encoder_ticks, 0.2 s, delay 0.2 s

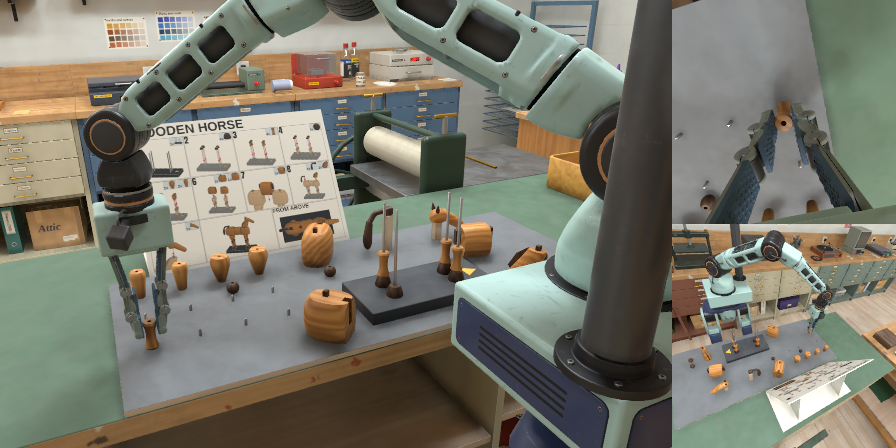R joints -37 56 22 74 -23 54 64, 418 467 55, 0 0 -100, 0 100 0, 19. Torso joints 430. Base. Camera -340 495 479, 85 -37 -37, -41 -91 -2
1624,2691,2300,2894,1786,2657,2775,19,430,0,0,2048

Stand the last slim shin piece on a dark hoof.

1626,2678,2303,2895,1790,2668,2773,13,430,0,0,2048
